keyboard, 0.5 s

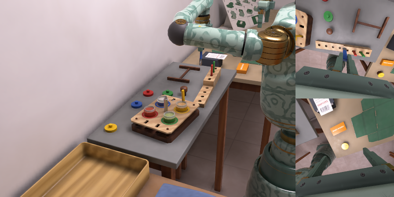R 601 481 1704, 0 100 0, 57 0 82, 110. L 220 497 1394, 0 100 1, 46 -1 89, 13. Base. Camera 705, -3 47 88, 100 5 0

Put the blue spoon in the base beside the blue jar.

L> a70 f30 s92 e3 x6
